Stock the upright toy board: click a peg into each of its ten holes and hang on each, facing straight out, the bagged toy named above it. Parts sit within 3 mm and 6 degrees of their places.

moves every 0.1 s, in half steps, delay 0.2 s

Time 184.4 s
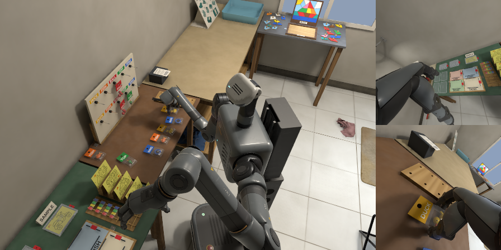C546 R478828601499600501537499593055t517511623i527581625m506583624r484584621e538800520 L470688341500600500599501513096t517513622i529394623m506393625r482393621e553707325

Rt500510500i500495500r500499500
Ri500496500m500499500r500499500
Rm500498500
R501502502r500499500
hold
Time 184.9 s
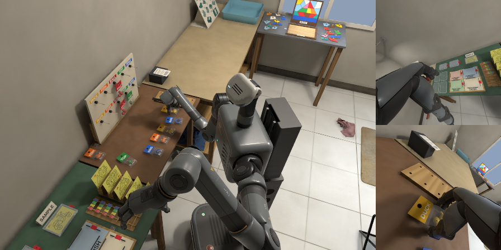C546 R477828601499600501537500593054t517511624i527581625m506583624r484582621e538800520 L470688341500600500599500513096t517513622i529394623m506393625r482393621e553707325

hold
R503480500
R502458496501500502500
R485438479508504507500
R466430455514508511500
R441438430522512521500
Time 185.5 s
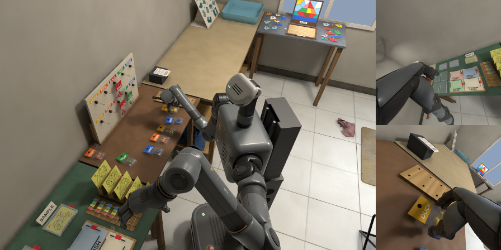C546 R478823601499600501537499593054t517511624i527581625m506582624r484582621e538800521 L470688342500600499599500513096t517513622i529394623m506393625r482393621e553707325

R420454413528516529500
R412464407535516534500e488504440
R411470405536512538500e501502460
R412478407534508542500e514502501
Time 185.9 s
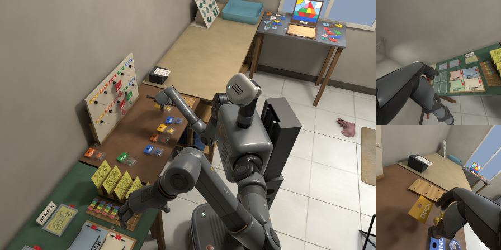C546 R466810588485597518546491588054t517512624i527581625m506582624r484582621e534800512 L470688342500600499599501513096t517513622i529394623m506393625r482393621e553707325

R416486409532504546500e516500539
R420494413529500549500e508496558
R419500416526496548500e495490563
R422506419523492551500e483490542
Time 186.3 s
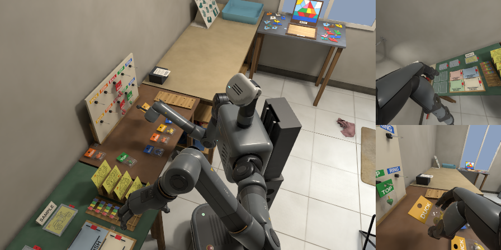C546 R445804568459580544556484581054t517512624i527581625m506582624r484582621e536801511 L470688341500600500599500513096t517513622i529394623m506393625r482393621e553707325

R424510422522490552500e478496508
R426514424519486552500e474496490
R427516425516482551500e470494491
R429520429512478550500e468492492
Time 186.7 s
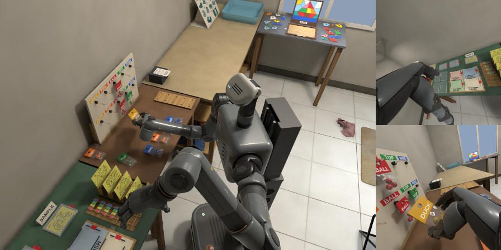C546 R427804550432549554557490581054t517512624i527581625m506582624r484582621e532799519 L470688342500600499599501513096t517513622i529394623m506393625r482393621e553707325

R430522436508474548500e466492489
R430520449506476542500e459488487
R434518463505482532500
R444510488502490519500
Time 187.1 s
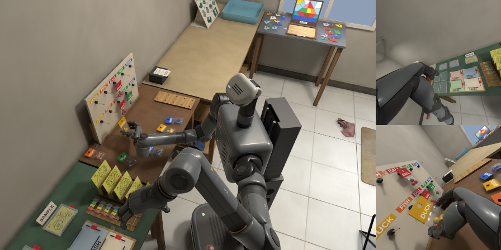C546 R410807534412514545546501589054t517512624i527581625m506582624r484582621e525797517 L470688342500600499599501513096t517513622i529394623m506393625r482393621e553707325

R457504507499496506500
R478500510
hold
R501498502
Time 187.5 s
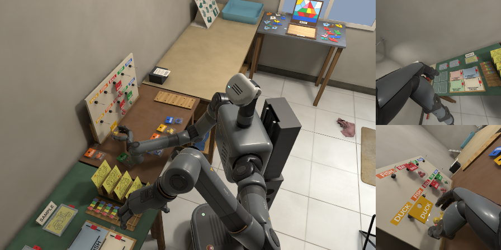C546 R398809530407499537537505593054t517512624i527581625m506582624r484582621e515794514 L470688341500600499599500513096t517513622i529394623m506393625r482393621e553707325

hold
hold
hold
hold
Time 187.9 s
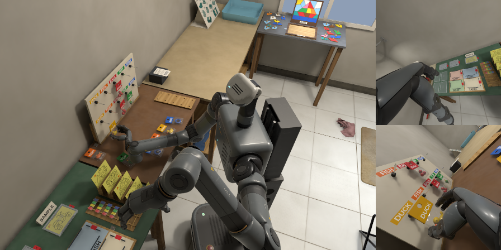C546 R397809531407499537537505593054t517512624i527581625m506582624r484582621e514793514 L470688341500600500599501513096t517513622i529394623m506393625r482393621e553707325

hold
R493500503502498499500
R483498508
R476498512
R475500510
R475500510
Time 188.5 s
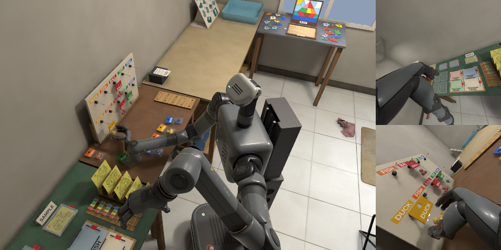C546 R395808532407500537537505593054t517512624i527581625m506582624r484582621e513793514 L470688341500600500599501513096t517513622i529394623m506393625r482393621e553707325

R475500510t502508500
R478500510
R479502509
R487506506
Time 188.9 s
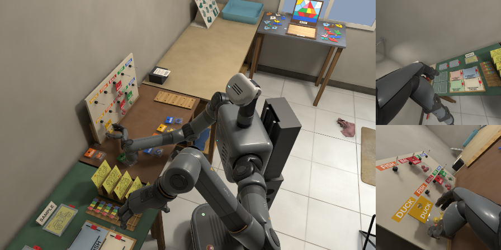C546 R389809534407500537537505593054t517511624i527581625m506582624r484582621e508790513 L470688342500600499599501513096t517513622i529394623m506393625r482393621e553707325

R494506502
Rt499508499i500495499
hold
hold
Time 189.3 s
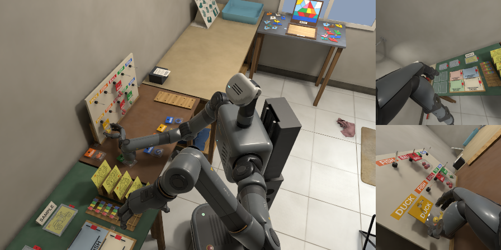C546 R386810535407500537537505593054t518512624i527581625m506582624r484582621e504788512 L470688342500600499599500513096t517513622i529394623m506393625r482393621e553707325

R500500500
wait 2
Rt501506500i500497500
R500502500t500502500i500499500m500499500r500499500
Rt500499500i500501500m500501500r500501500
R502500499t500499500i500501500m500502500r500502500
R503500500t500498500i500502500m500503500r500503500
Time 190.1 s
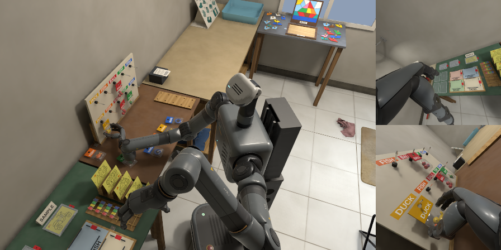C546 R386810535407500537537505593054t517511624i527581625m506582624r484582621e504787512 L470688342500600500599500513096t517513622i529394623m506393625r482393621e553707325

R504500499t500498500i500503500m500503500r500503500
R506500498t500494500i501506500m500506500r499506500
R513500494t500490500i501511500m500510500r499510500
R530500489t500487500i501513500m500513500r499513500
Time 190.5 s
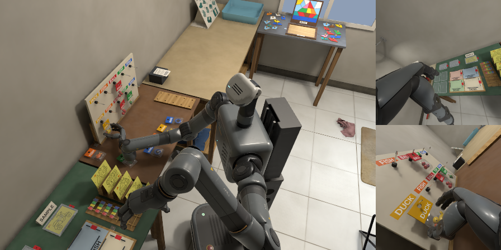C546 R387810535407500537537505593058t517509624i527583625m506585624r484585621e505788512 L470688342500600500599500513096t517513622i529394623m506393625r482393621e553707325

R547500488500502497500i501510500m500509500e543524514
R564498500496508485500e556528519
R575494514493516472500e563528514
R583492526490520462500e559524509
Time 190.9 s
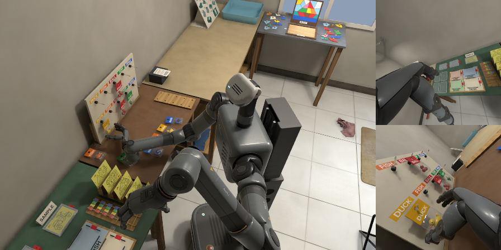C546 R393810533407501537537504593084t517496624i528597625m506597624r483598622e511791514 L470688341500600500599500513096t517513622i529394623m506393625r482393621e553707325

R585492535486522454500e552520510
R584492540485520453500e546516509
R586492543482516453500e544512510
R588492545479512452500e543508514
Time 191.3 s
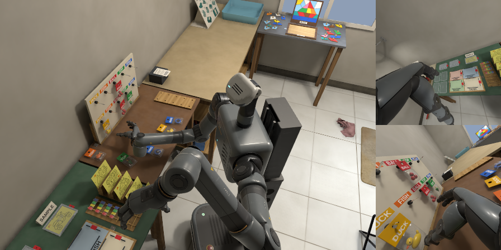C546 R411809538417528548550500587087t517495624i528599625m506598624r483599622e524797516 L470688342500600500599500513096t517513622i529394623m506393625r482393621e553707325

R589492546478508451500e541506519
R593492548475504450500e540504521
R594492550475502450500e541502519
R596494551474496452500e544506500
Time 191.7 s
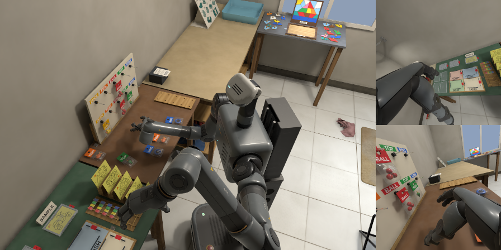C546 R431809547437562547555493583087t517495624i528599625m506598624r483599622e534799520 L470688342500600500599500513096t517513622i529394623m506393625r482393621e553707325

R601496555472490453500e549504504
R605496557472484456500
R606494558474480459500e556498509
R609496558476476460500e558496505
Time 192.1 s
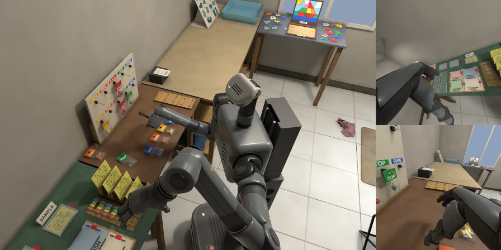C546 R453809558463588530549491587087t517495624i528599625m506598624r483599622e544800522 L470688341500600500599500513096t517513622i529394623m506393625r482393621e553707325

R606500555477472462500e562490519
R589512549481474467500
R567526541486478476500e542492502
R531536526491488486500e521500485
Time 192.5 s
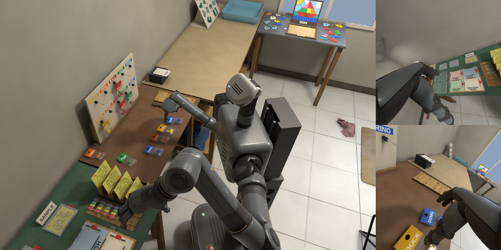C546 R477808569487599508530496595087t517495624i528599625m506598624r483599622e558799525 L470688342500600500599500513096t517513622i529394623m506393625r482393621e553707325

R503540510
R491526502502500499500
hold
hold
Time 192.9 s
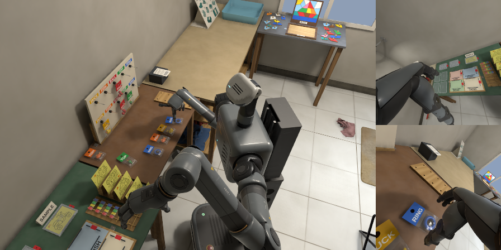C546 R486815575499600500520501598087t517495624i528599625m506598624r483599622e563798524 L470688342500600499599501513096t517513622i529394623m506393625r482393621e553707325

hold
hold
R500500500
hold
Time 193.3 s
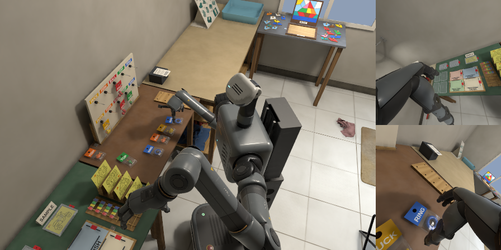C546 R486816575499600500520500598087t517495624i528599625m506598624r483599622e563798523 L471688342500600499599501513096t517513622i529394623m506393625r482393621e553707325

hold
R500518500500498500500t500503500i500497500m500497500r500499499
R498536501499498498500t500505500i500495500m500495500r500497499
R501544502i500495500m500495500r500496500
R500540500t500504500i500495500m500495500r500495500
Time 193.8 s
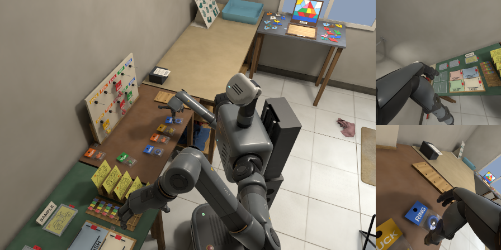C546 R486819575499600500519500598084t517496624i528597625m506597624r483598621e564798523 L470688341500600500599501513096t517513622i529394623m506393625r482393621e553707325

R500532500t500504500i500495500m500495500r501494500
R500522500t500504500i500495500m500495500
R500512500t500504500i500495500m500495500r500495500
Rt500504500i500495500m500495500r500495500
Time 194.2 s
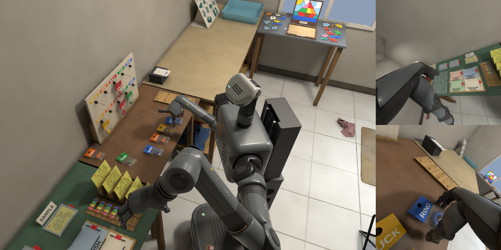C546 R485827575500600500519500598072t517502624i528590625m506591624r483592621e565798521 L470688342500600500599500513096t517513622i529394623m506393625r482393621e553707325

Rt500504500i500495500m500495500r500495500
Rt500504500i500495500m500495500r500495500
Rt500504500i500495500m500495500r500495500
Rt500504500i500495500m500495500r500495500
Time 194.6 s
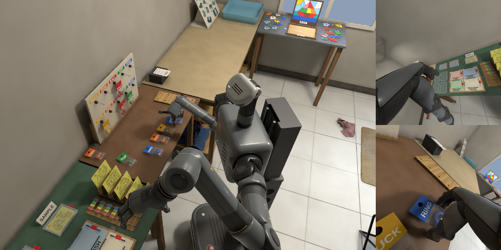C546 R485828575499600500519500598062t517506624i527584625m506585624r484586621e565798520 L470688342500600499599500513096t517513622i529394623m506393625r482393621e553707325

Rt500504500i500495500m500495500r500495500
Rt500499500i500499500m500500501r500495500
Rt500504500i500499500m500500499r501494500
Rt500509500i500497500m500499500
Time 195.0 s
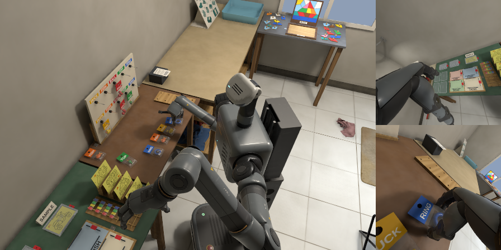C546 R485828575499600500519500598055t517508624i527580625m506580625r484580621e565798520 L470688342500600500599500513096t517513622i529394623m506393625r482393621e553707325

Rr500499500
Rt500510500i500496500m500498500
hold
Rm500497499
R500498500t500508499i500495499
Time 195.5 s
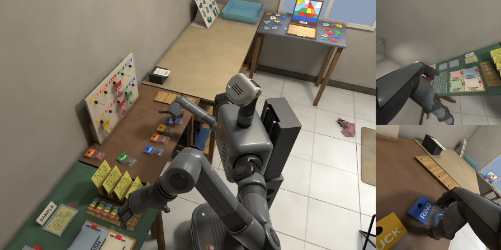C546 R485828575499600500519500598054t517510624i527580625m506580625r485579621e565798520 L470688341500600500599500513096t517513622i529394623m506393625r482393621e553707325

R503480500
R503458500501500502500m500498500
R497446505509506508500
R486448514517514515500
R472466523524520524500
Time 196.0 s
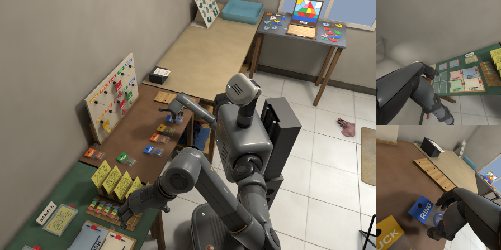C546 R486822575498600501520499598054t517509623i526579624m506580624r485579621e565798521 L470688342500600499599500513096t517513622i529394623m506393625r482393621e553707325

R461484531534524532500
R456492535536524538500
R456494535536520541500e498502494
R456496538535514544500e509494524
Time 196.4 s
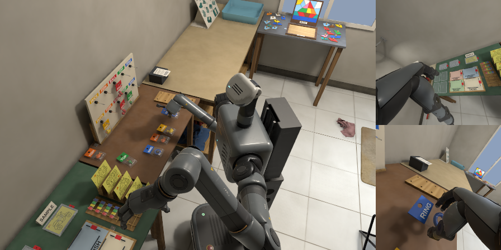C546 R478815582480595523537485592054t517509623i526579624m506580625r485579621e562799520 L470688342500600499599501513096t517513622i529394623m506393625r482393621e553707325

R455496539534510545500e512488547
R454496542531508547500e505490535
R453496543530504550500
R450496543529496551500
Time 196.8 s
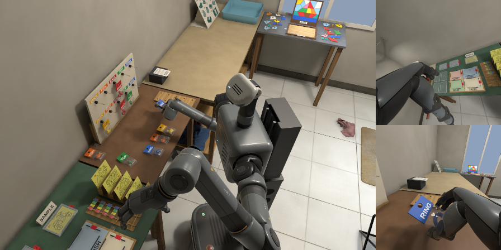C546 R468813591456575549552477582054t517509623i526579624m506580625r485579621e563798524 L470688341500600500599501513096t517513622i529394623m506393625r482393621e553707325

R450496543524490552500
R449496549519486552500
R447498553516480551500e476500509
R446496557512474550500
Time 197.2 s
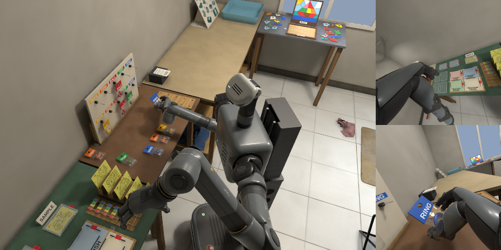C546 R456811601431542559557483580054t517509623i526579624m506580625r485579621e561798526 L470688341500600500599500513096t517513622i529394623m506393625r482393621e553707325

R443496557506472546500
R442494555501472540500
R441496551500476531500
R448496537498486517500
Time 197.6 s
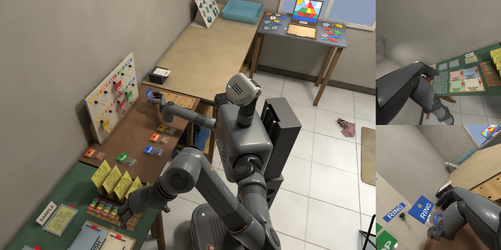C546 R443810613411510545545495589054t517509623i526579624m506580625r485579621e554797530 L470688342500600500599501513096t517513622i529394623m506393625r482393621e553707325

R456498522499496506500
R476498512
hold
hold
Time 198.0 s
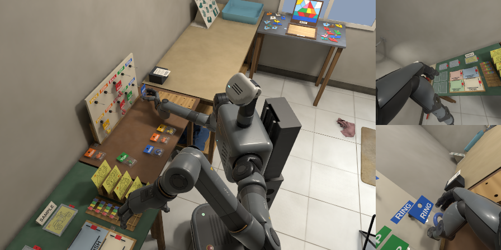C546 R432809620407499537537500593054t517509623i526579624m506580625r485579621e544795536 L470688342500600499599501513096t517513622i529394623m506393625r482393621e553707325

hold
hold
hold
R491500505497500500500
R482498509
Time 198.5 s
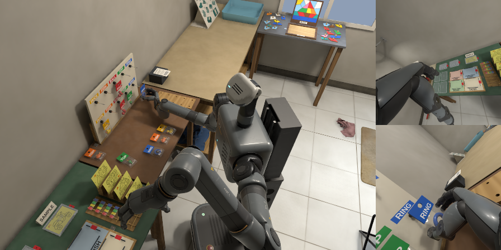C546 R432809620407500537537500593054t517509623i526579624m506580625r485579621e542795536 L470688342500600499599501513096t517513622i529394623m506393625r482393621e553707325

R476498512
R475500510
R475500510
R475500510
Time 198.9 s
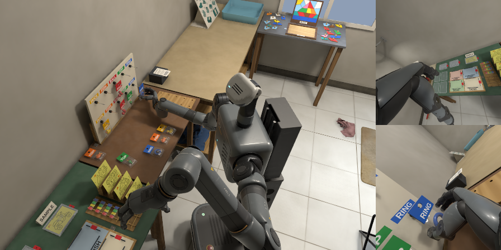C546 R428808622407500537537501593054t517509623i526579624m506580625r485579621e539794537 L470688342500600500599501513096t517513622i529394623m506393625r482393621e553707325

R476500509
R481502508
R488506504
R494506502
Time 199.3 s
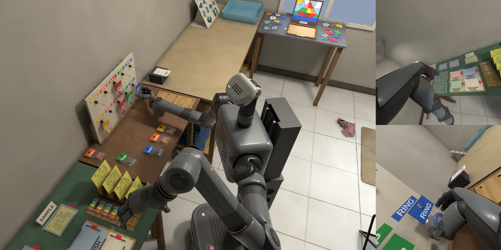C546 R423809624407500537537501593054t517509623i526579624m506580625r485579621e532792538 L470688342500600500599501513096t517513622i529394623m506393625r482393621e553707325

R498504501
hold
hold
hold
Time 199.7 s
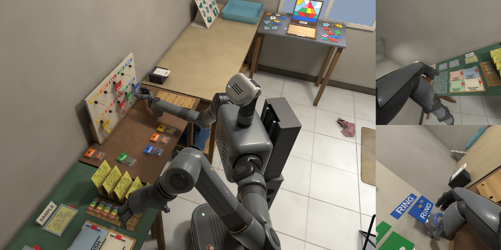C546 R421810625407500537537501593054t517509623i526579624m506580625r485579621e530791539 L470688342500600499599500513096t517513622i529394623m506393625r482393621e553707325

hold
R500496500
R500494500
R498496501
R497498503
R498502501
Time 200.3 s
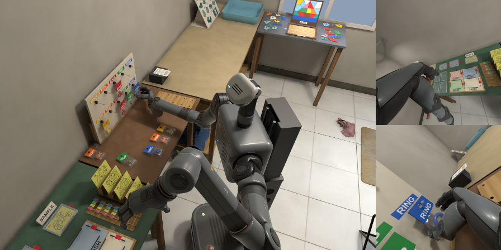C546 R421809625407500537537501593054t517509623i526579624m506580625r485579621e530791539 L470688342500600499599500513096t517513622i529394623m506393625r482393621e553707325

R500506500
hold
hold
hold
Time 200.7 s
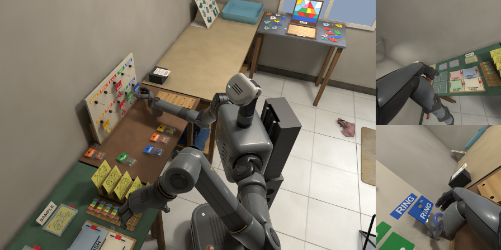C546 R421810625407500537537501593054t517509623i526579624m506580625r485579621e529791539 L470688342500600499599500513096t517513622i529394623m506393625r482393621e553707325

R500500500t501504500i500498500m500499500r500499500
R500502500t501500500i500499500m500499500r500499500
Rt500499500i500501500m500501500r500501500
Rt499499500i500502500m500502500r500502500
R503500500t499498500i500503500m500503500r500503500
R504500499t500497500i500503500m500504500r500504500
R507500497t500493500i501509500m500510500r499511500
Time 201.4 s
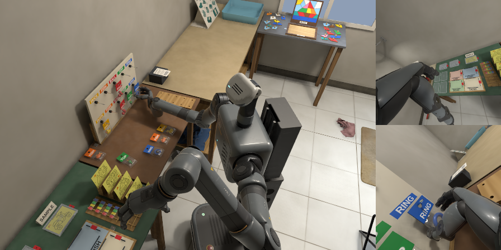C546 R421810625407500537537501593057t517507623i527580624m506581625r484580621e529791539 L470688342500600500599501513096t517513622i529394623m506393625r482393621e553707325

R513500494t500488500i501514500m500514500r499515500
R530500489t500491500i501513500m500512500r499513500
R546500481502498499500
R551498471510488497500
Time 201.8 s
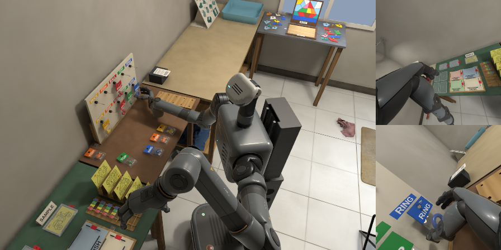C546 R422810624407500537537501593073t517501624i527590625m506590625r484590621e531792538 L470688342500600499599500513096t517513622i529394623m506393625r482393621e553707325

R546496468521478491500t500501500
R536496465530470486500
R528496467536466484500
R523494468539464481500
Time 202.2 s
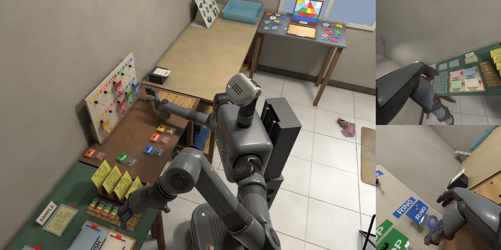C546 R432810618405501530529493595085t517496623i528597625m506597625r483597621e545795537 L470688341500600500599500513096t517513622i529394623m506393625r482393621e553707325

R524494466539462481500
R522492464537462483500
R522492464537462483500
R521494465539462481500
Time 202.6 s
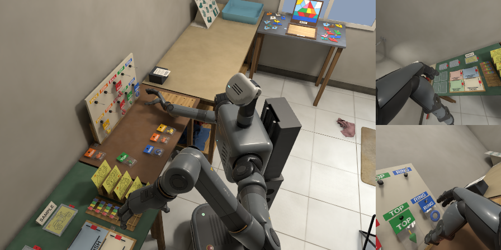C546 R438809610401510505501463593084t517497623i528597625m506597625r483597621e559790543 L470688342500600500599500513096t517513622i529394623m506393625r482393621e553707325

R519494464539462481500
R518492465539464481500
R518492465539464481500
R518492465539464481500
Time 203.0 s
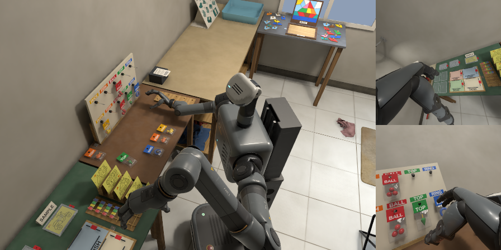C546 R443808601405527482469441575084t517497623i528597625m506597625r483597621e568776558 L470688342500600500599500513096t517513622i529394623m506393625r482393621e553707325

R518492465537464483500
R518490465537462483500e491414543
R518492465536462481500e485412538
R517492463538462480500
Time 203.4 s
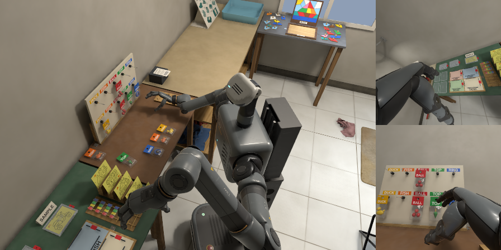C546 R447807593417547469444430543084t517497623i528597625m506597625r483597621e570760568 L470688342500600500599501513096t517513622i529394623m506393625r482393621e553707325

R517492463538462480500
R517492463535462480500
R515492462535462480500
R515492462536462481500
